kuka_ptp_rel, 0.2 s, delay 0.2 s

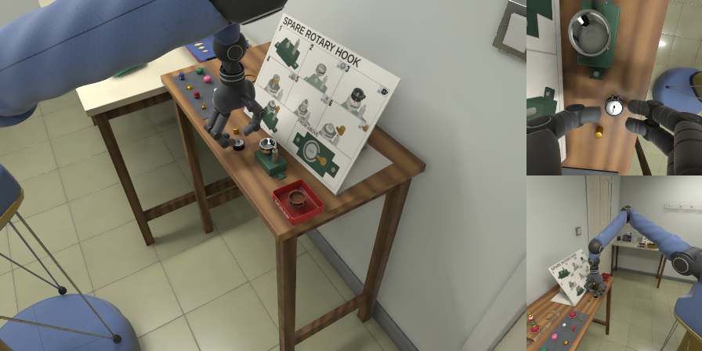R joints -13 114 -4 126 -62 10 -12, 497 -575 34, -1 1 -100, -78 62 2, 35, tips 0 -30 159, 15 28 160, -15 28 160. Torso joints 617. Base. Camera -296 -925 738, 67 24 -70, 30 -95 -4

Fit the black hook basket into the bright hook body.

PTP_REL {A1 -1.02, A2 -0.20, A3 0.39, A4 -0.12, A5 0.35, A6 -0.55, A7 0.05}
GRIP(35.3)
